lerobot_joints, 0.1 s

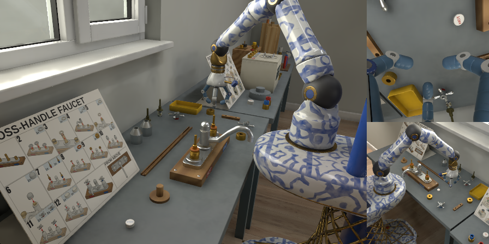R joints 40 35 9 99 -7 48 -68, 461 -258 107, -1 1 -100, 76 65 0, 48, tips 0 -32 133, 28 16 133, -28 16 133. Torso joints 477. Base. Camera 127 1008 556, 33 -86 -38, -93 -37 5
{"j1.pos": 39.5, "j2.pos": 34.8, "j3.pos": 9.0, "j4.pos": 99.0, "j5.pos": -6.8, "j6.pos": 47.6, "j7.pos": -68.2, "grip.pos": 34, "thumb_x.pos": 0.0, "thumb_y.pos": -32.3, "thumb_z.pos": 133.1, "index_x.pos": 27.8, "index_y.pos": 16.2, "index_z.pos": 133.1, "middle_x.pos": -27.6, "middle_y.pos": 15.9, "middle_z.pos": 132.9, "t1.pos": 477.3, "forward.pos": 0.0, "left.pos": 0.0, "turn_left.pos": 0.0}

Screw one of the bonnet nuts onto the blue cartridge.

{"j1.pos": 39.2, "j2.pos": 41.5, "j3.pos": 4.4, "j4.pos": 88.2, "j5.pos": -4.2, "j6.pos": 50.4, "j7.pos": -58.0, "grip.pos": 34, "thumb_x.pos": 0.0, "thumb_y.pos": -32.4, "thumb_z.pos": 133.1, "index_x.pos": 28.4, "index_y.pos": 15.7, "index_z.pos": 133.3, "middle_x.pos": -27.5, "middle_y.pos": 16.2, "middle_z.pos": 133.0, "t1.pos": 477.2, "forward.pos": 0.1, "left.pos": 0.0, "turn_left.pos": 0.0}
